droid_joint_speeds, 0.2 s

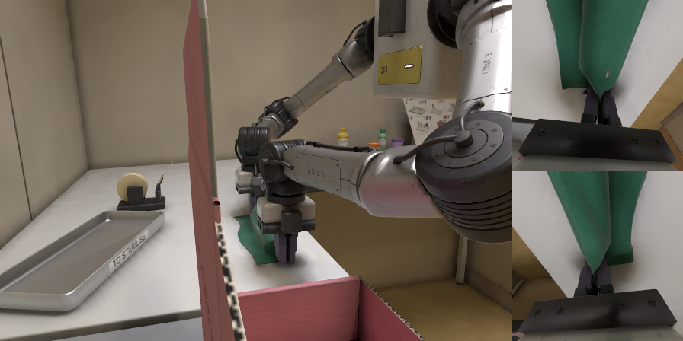R joints 49 27 -82 106 51 -89 -21, 409 -67 19, 2 0 -100, 99 13 2, 5. L joints 37 46 -70 118 48 -88 -16, 375 195 19, 2 0 -100, -99 -13 -2, 6. Torso joints 383. Base. Camera 464 819 313, -7 -97 -21, -100 7 -3

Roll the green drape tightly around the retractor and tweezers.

[-0.01, 0.00, 0.00, 0.01, 0.02, -0.01, 0.01, 0.72, -0.01, 0.00, 0.01, -0.01, 0.06, 0.01, -0.01, 0.73, 0.000, 0.000, 0.000, 0.00]
